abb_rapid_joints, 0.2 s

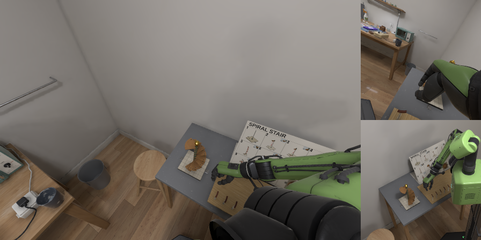R joints -58 77 111 12 59, 271 -310 178, 5 28 -96, 85 50 19, 5, tips 15 33 124, 16 61 126, 6 44 75, -10 40 66. Torso joints 889. Base. Head -29 46. Camera 121 -39 846, 61 -33 -72, -48 -88 0
MoveAbsJ [-58.0,77.2,110.9,11.6,59.4], vmax, fine, tool0;
g_MoveTo 4.8;
Set_thumb [15.0,32.6,124.2];
Set_index [15.6,61.2,125.7];
Set_middle [6.4,43.6,74.6];
Set_ring [-10.1,40.1,65.8];
Set_torso [889.4];
Set_base [0.0,0.0,0.0];
Set_head [-28.6,45.9];

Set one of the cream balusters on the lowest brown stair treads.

MoveAbsJ [-61.5,80.8,108.9,16.5,69.9], vmax, fine, tool0;
g_MoveTo 4.4;
Set_thumb [15.0,32.5,124.2];
Set_index [15.1,61.2,124.9];
Set_middle [6.4,43.5,73.8];
Set_ring [-10.1,40.1,65.9];
Set_torso [888.2];
